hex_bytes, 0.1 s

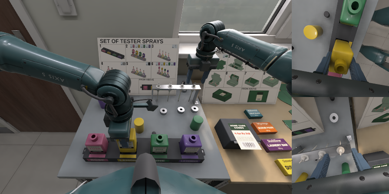R 228 355 469, 0 100 0, 100 0 0, 57. L -65 385 207, 1 100 0, -1 0 -100, 44. Base. Head 0 45. Camera 505, 0 70 71, 100 0 0

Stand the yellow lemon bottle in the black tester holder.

7F3807860800800800D158017FA848800800800ACB800800800800800
